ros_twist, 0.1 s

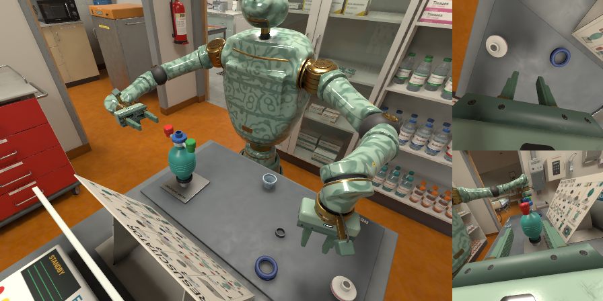R 556 -167 209, 1 100 0, 100 -1 0, 60. L 563 474 131, 0 -1 -100, 32 -95 1, 37. Base. Camera 925 489 625, -62 -49 -61, -63 77 2

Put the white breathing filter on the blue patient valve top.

right_twist: {linear: {x: 0.000, y: 0.000, z: 0.000}, angular: {x: 0.00, y: 0.00, z: 0.00}}
right_gripper: {position: 0.060}
left_twist: {linear: {x: 0.004, y: 0.182, z: -0.065}, angular: {x: -0.02, y: 0.01, z: 0.73}}
left_gripper: {position: 0.037}
cmd_vel: {linear: {x: 0.000, y: 0.000}, angular: {z: 0.00}}
